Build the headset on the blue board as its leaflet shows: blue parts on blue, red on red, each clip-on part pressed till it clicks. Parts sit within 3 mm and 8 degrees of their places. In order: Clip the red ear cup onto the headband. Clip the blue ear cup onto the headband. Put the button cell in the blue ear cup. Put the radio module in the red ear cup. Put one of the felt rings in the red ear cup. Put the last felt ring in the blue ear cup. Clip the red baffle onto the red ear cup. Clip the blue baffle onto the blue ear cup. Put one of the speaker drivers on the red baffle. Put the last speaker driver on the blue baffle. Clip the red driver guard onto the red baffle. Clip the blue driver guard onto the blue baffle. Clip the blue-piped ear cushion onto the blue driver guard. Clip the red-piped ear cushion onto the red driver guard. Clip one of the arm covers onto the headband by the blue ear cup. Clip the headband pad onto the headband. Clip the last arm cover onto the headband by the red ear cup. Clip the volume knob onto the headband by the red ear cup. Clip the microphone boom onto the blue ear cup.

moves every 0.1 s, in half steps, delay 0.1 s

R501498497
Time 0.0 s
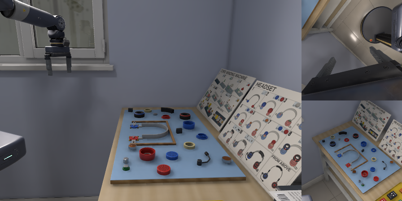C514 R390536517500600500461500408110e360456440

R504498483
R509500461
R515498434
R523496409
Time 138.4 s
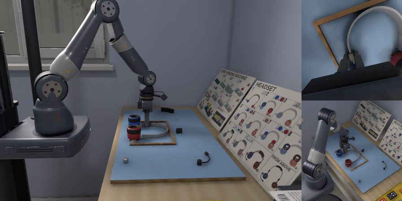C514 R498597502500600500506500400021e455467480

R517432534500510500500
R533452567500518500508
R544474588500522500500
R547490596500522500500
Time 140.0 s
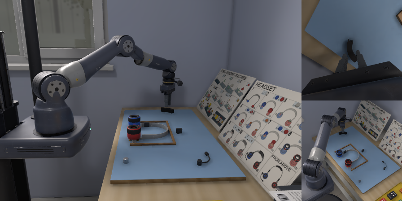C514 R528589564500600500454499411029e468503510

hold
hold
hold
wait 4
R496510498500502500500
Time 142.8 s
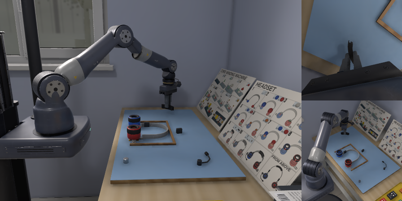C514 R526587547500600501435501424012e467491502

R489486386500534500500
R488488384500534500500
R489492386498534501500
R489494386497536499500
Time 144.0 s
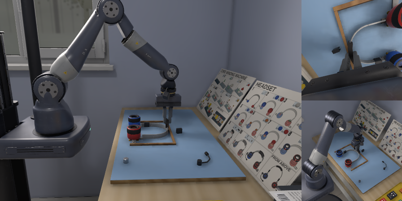C514 R522588486500600500400500491012e462470469

hold
R497498499
hold
hold
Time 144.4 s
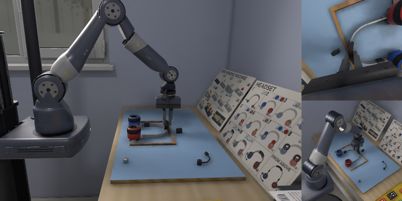C514 R521590486500600499400500494015e464471470

hold
R500500500502498499500
R499502503
R498504501500498500500
R497506499
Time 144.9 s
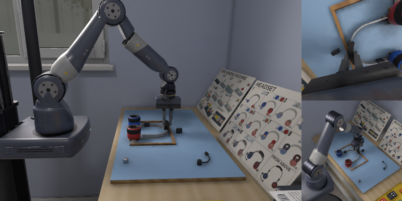C514 R522590486500600500400500493017e464471470

R499506498
R499506498
hold
hold
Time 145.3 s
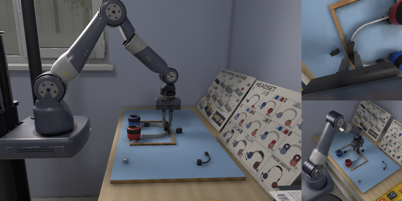C514 R522592486500600500400500492017e464472470

hold
R499506498
R499514498
R499516498
R497516499
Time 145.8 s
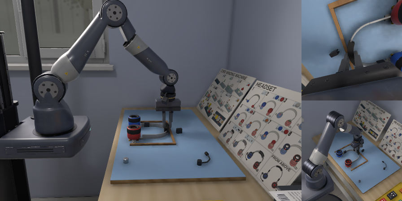C514 R522593486500600500400500492017e465472471

R497514499
R499512498
R499516498
R499520498
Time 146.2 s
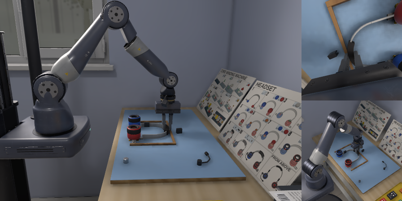C514 R522596486500600500400500492017e467474471

hold
R499520498
hold
hold
R499510498
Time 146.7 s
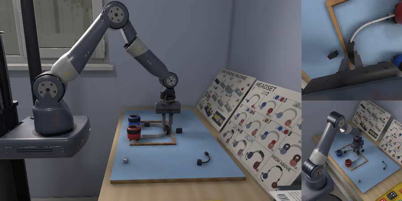C514 R522596486500600500400500492017e467474471

R499502498500500500510
R499500498500500500509
R499498498
hold
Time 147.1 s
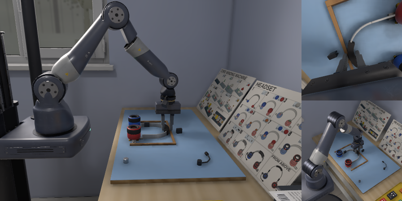C514 R522596486500600500400500492026e467474471

hold
hold
R497472499
R499446498500494500500
R502440499500460500500
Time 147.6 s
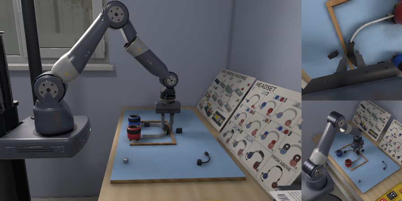C514 R522594486500600500400500492026e466473471

R508448497500422500497
R522462493500404500500
R536480489501402502500
R540504489501402502500
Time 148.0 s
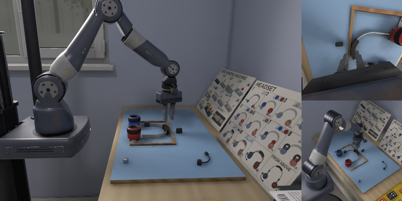C514 R524583486501600500415500447023e461469469

R540522489500400500500
R534528490500400500500
R525524491500404500500
R516518495502416499500
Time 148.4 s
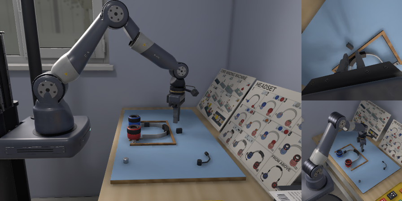C514 R532586484500600500473500404023e468474468

R510514496502434499500
R505506497500464500500
hold
hold
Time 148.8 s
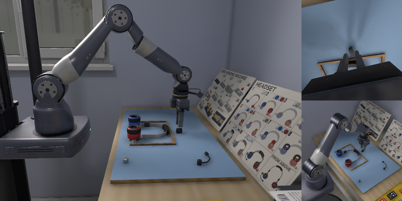C514 R535589483500600500520500402023e471477468

hold
hold
R497512499
R498526501
R498528501500498500500
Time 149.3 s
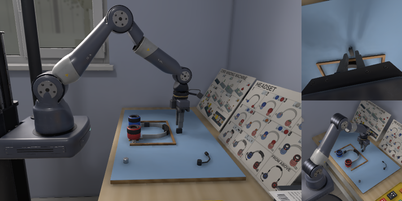C514 R535591483500600500521500402023e471477468

R499522498
R499516498
R499510498
R499504498
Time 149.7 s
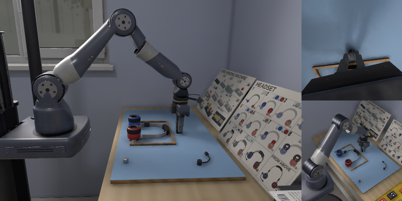C514 R535596483499600500521500402023e474480469

hold
hold
R497498499502500499477
hold
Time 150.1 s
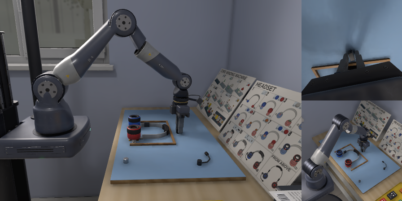C514 R535597483500600500521500402023e474481469

hold
hold
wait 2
R499480498
R495460496
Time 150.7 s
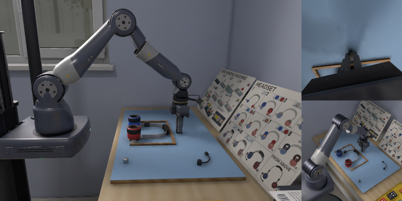C514 R535597483500600501521501402012e474480469

R474444488499504498500
R447442477498508501500
R424454466500510500500
R409470458500510500500
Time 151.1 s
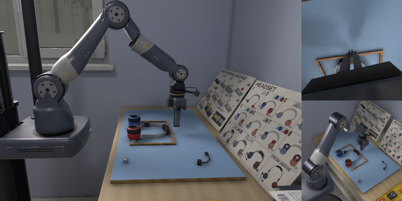C514 R530586481500600500519500402012e466472467

R400488455500508500500
R403502455499508503500
R419518462499508503500
R437528472500508500500
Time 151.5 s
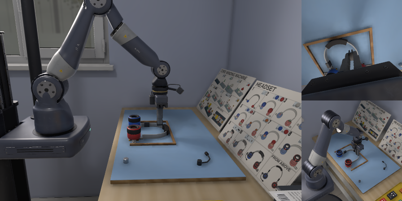C514 R510583472501600500512500401012e453462462

R459530481500508500500
R476524489500506500500
R490514495
hold
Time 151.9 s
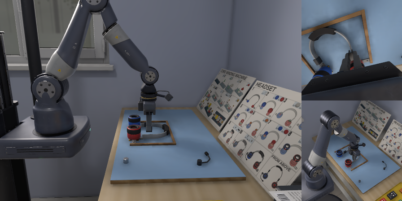C514 R500589467500600500507500400012e451461460

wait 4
R500500500
hold
hold
hold
R497502499
R497506499
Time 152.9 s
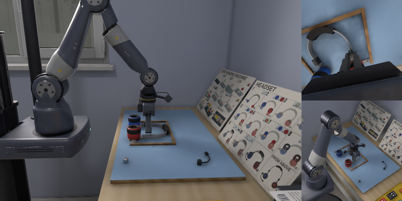C514 R500590467500600500506500400012e452461460

R497508499
R499506498
R499506498
R499506498
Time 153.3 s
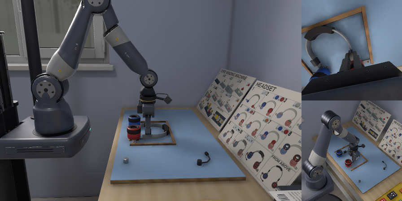C514 R500591467500600500506500400012e453462461

hold
hold
hold
R500506500
R500514500
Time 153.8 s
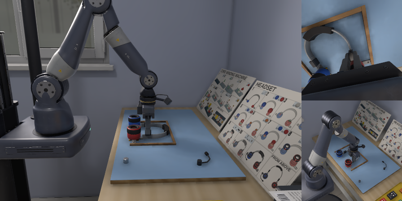C514 R500592467500600500506500400012e454462461

R499518498
R499516498
R499514498
R498510501
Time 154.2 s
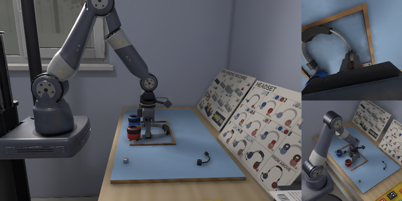C514 R500596467500600500506500400012e456464461

R497512499
R497516499
hold
hold
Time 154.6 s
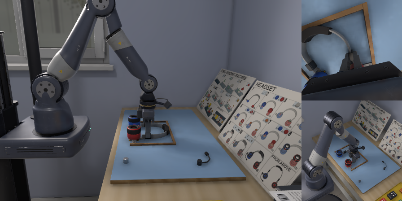C514 R500596467501600500506500400012e457464461

R499508498
R499502498501500502510
R499500498500500500509
hold
R498498501
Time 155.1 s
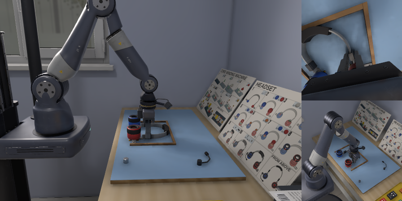C514 R500597467500600500506500400021e457465461

hold
hold
hold
R499466498
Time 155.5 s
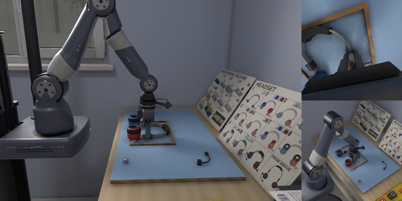C514 R500597467500600500506500400021e457464461

R497434492
R485432465
R474450433500498500508
R466470413501486502500
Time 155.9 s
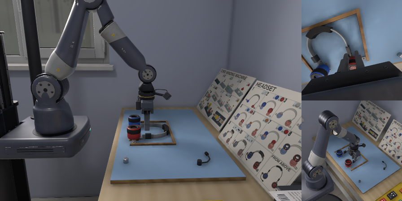C514 R498585462501600500507500400021e448459459

R463490405501472502500
R463502401498466501500
R463508401497464499500
R465516404498464501500
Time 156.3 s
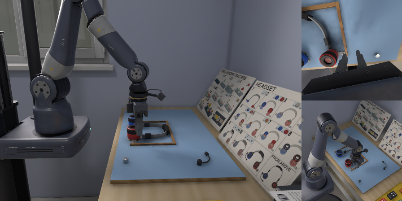C514 R490583442500600501526500403029e441456450

R463522405500464500500
R470524420500464500500
R475526435498466501500
R484524456497470499500
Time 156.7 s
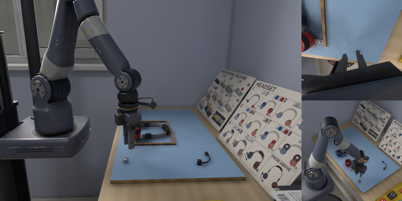C514 R483587423500600501551501414029e441457441

R489520471497476499500
R493510485
R497504495500496500500
hold
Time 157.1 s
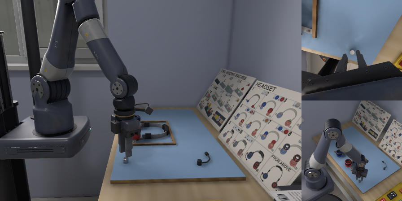C514 R481591418500600500562500422029e443458436

hold
R502514499
R501528497
R501526497
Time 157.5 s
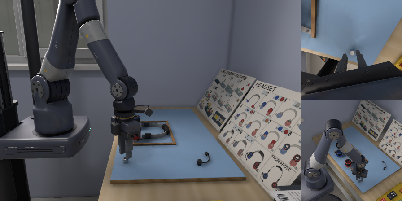C514 R482593418500600500562500422029e444459435

R499518498
hold
R498502501
hold
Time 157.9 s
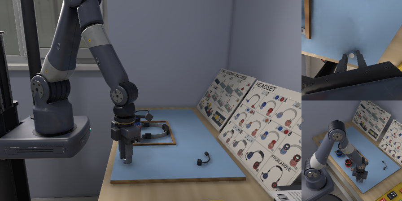C514 R482596417500600500562500422029e448461433

R500500500500500500478
hold
hold
hold
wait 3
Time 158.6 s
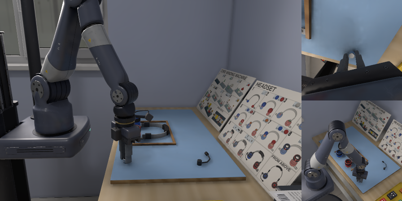C514 R482597417500600500562500422018e448461433

hold
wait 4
R498482501
R499462503500498500500
R501456521500486500500
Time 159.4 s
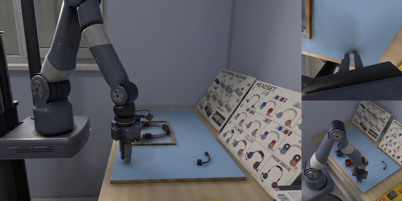C514 R482595417500600500562500422017e447461434

R503460541500474500500
R504468559500466500500
R505474568500466500500
R509480573500466500500
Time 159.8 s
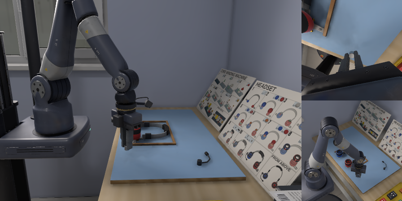C514 R482587425500600500574500433017e440456441

R507484574501466502500
R507490574503466501500
R507494571502466499500
R508500564502466499500
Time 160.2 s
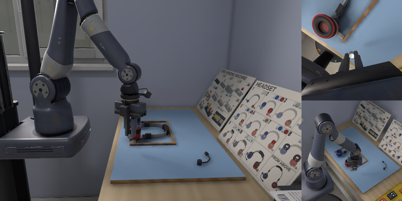C514 R484583441500600500589500454017e437454449

R505506552502468499500
R504510536503472501500
R502508522500478500500
R502504511500488500500
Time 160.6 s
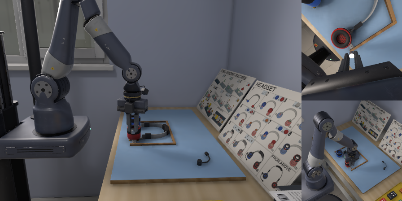C514 R485584453500600500597500476017e439455453

hold
hold
R499512498
R502526499
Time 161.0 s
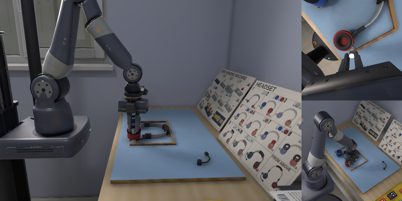C514 R486585454500600500598500482017e439455454

R502534499
R502534499
R499528498
R499518498
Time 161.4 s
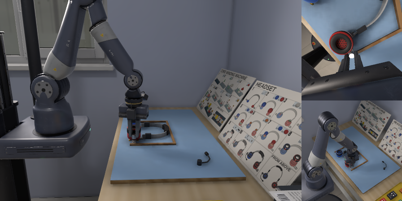C514 R486592454500600500598500482017e446458454

R497512499
R500512500
R500514500
R499512498
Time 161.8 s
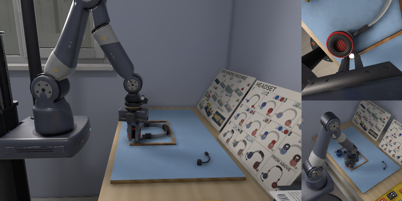C514 R486595454500600500598500482017e449460454

R499516498
R500518500
R500516500
R500514500
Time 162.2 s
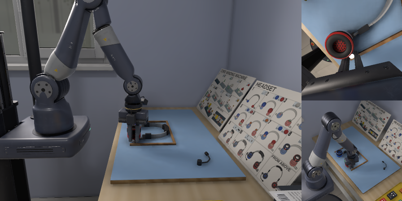C514 R486596454500600500598500481017e451460454

hold
hold
R500506500
R500502500500500500510
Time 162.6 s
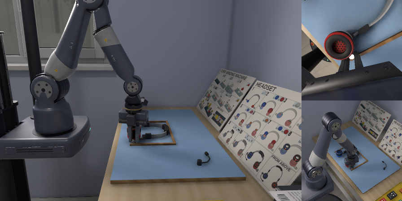C514 R486597454500600500598500481017e451460454

R500500500500500500509
hold
hold
hold
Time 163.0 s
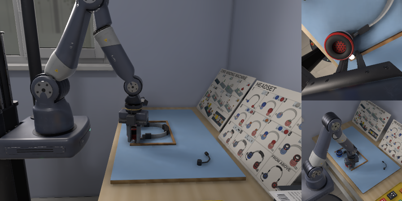C514 R486597454500600500598500481026e451460454

hold
R499466498
R506436494500498500500
R534440476500488500500
R568466454500480500500
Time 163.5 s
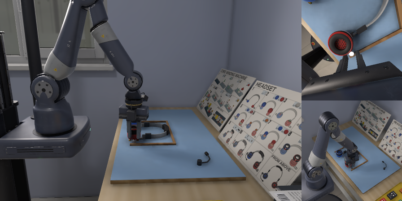C514 R486590454500600500598500482026e445457454

R588484441500476500500
R593494438500476500500
R593500438500476500500
R591504437500476500500
